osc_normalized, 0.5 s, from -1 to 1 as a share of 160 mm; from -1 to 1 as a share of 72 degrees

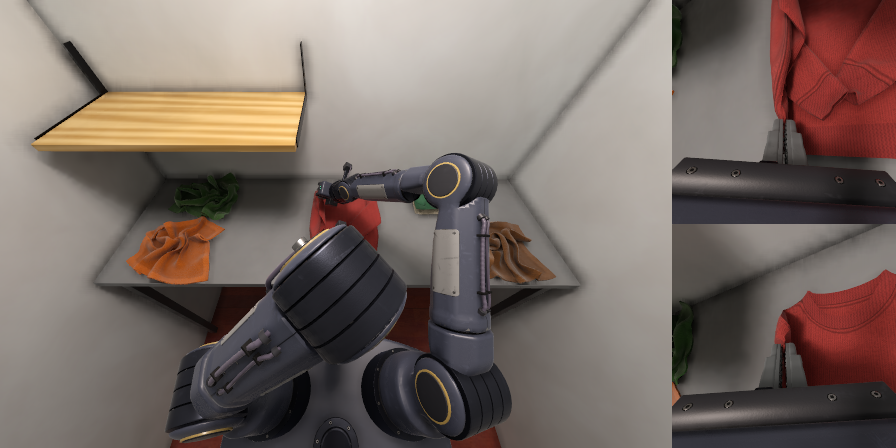R 655 52 860, 54 47 -70, 9 -86 -50, 4. L 416 61 845, 55 37 -75, -10 -86 -50, 2. Base. Head 0 52. Camera 48 -1 1469, 61 0 -79, 0 -100 0

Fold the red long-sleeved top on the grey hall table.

[0.001, -0.114, -0.094, 0.116, -0.003, 0.004, 0.89, -0.003, -0.072, -0.055, 0.118, 0.001, 0.001, 1.00, 0.000, 0.000, 0.000, 0.000, 0.000]
